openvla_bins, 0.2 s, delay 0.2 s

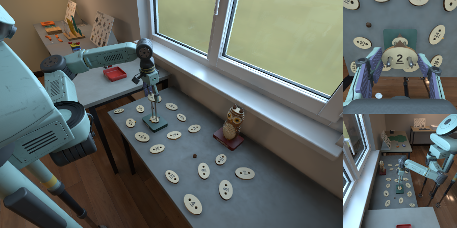R -96 -92 870, 6 71 70, 61 53 -59, 68. Base. Camera 697, 1 -75 -66

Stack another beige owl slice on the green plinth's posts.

126 148 145 146 142 111 129 128 128 128
